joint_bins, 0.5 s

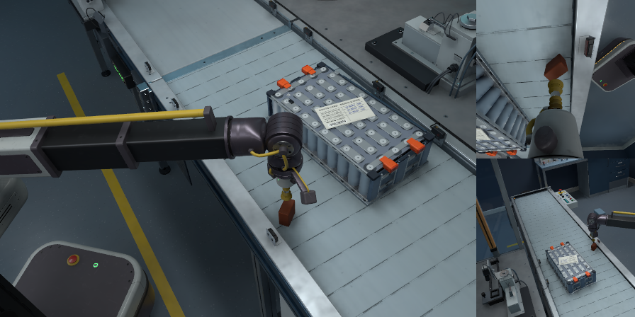R joints 81 95 158 179 0 -96 45, 174 -803 86, 0 0 -100, -81 59 0, 40. Torso joints 551. Camera -391 -936 879, 61 25 -75, 27 -96 -10

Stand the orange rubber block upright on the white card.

128 120 127 127 128 136 128 0 128
